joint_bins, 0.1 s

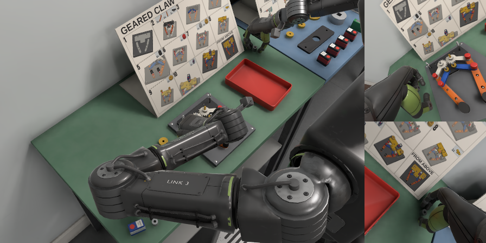R joints 83 67 -113 96 58 -29 40, 507 -358 15, -1 0 -100, 98 17 -1, 24, tips 15 27 124, 24 66 126, 6 67 125, -10 40 66, -21 39 59. L joints 72 35 -104 132 27 -94 107, 368 91 50, 0 1 -100, -100 -9 0, 10, tips 17 -29 106, 18 -65 108, 6 -43 72, -10 -40 62, -22 -39 56. Torso joints 380. Base. Camera 16 492 915, 40 -40 -82, -70 -71 0

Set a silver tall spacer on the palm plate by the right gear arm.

128 128 128 128 128 128 128 65 128 128 128 128 128 128 128 128 128 128 128 128 128 128 128 130 152 123 137 121 148 112 27 128 128 128 128 128 128 128 128 128 128 128 129 128 128 128 128 128 128 128
